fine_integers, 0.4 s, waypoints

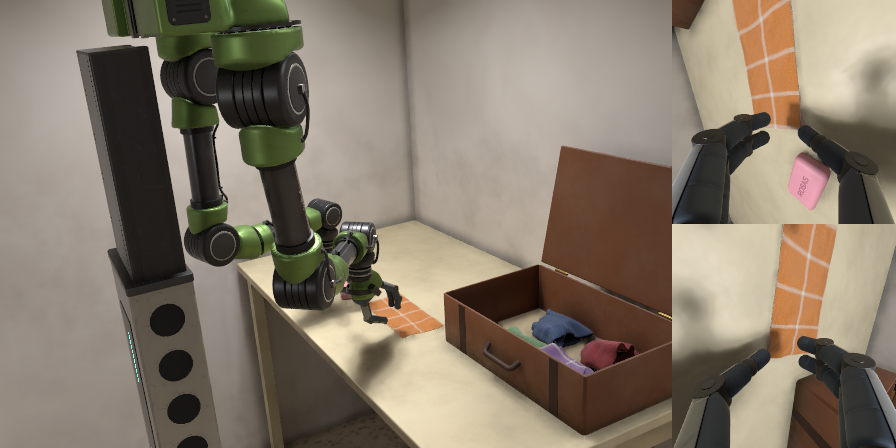R 447 103 70, 58 14 -80, 78 19 60, 30, tips 0 -24 146, 12 23 147, -12 23 147. L 462 288 70, 57 -19 -80, -76 25 -60, 30, tips 0 24 145, 12 -23 147, -12 -23 147. Base. Camera -268 -1254 815, 38 87 -31, 90 -43 -9
44746,10330,7035,16390,20926,6937,2972,0,-2376,14591,1151,2282,14692,-1152,2330,14686,46169,28782,7026,-15645,21642,-7233,2991,0,2406,14544,1152,-2300,14668,-1151,-2290,14693,0,0,0

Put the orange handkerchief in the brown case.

44458,10328,7193,16386,20924,6947,2983,0,-2366,14596,1151,2270,14697,-1151,2372,14624,45925,28778,7161,-15622,21622,-7252,3057,0,2473,14575,1152,-2345,14706,-1151,-2346,14706,2652,-5,1
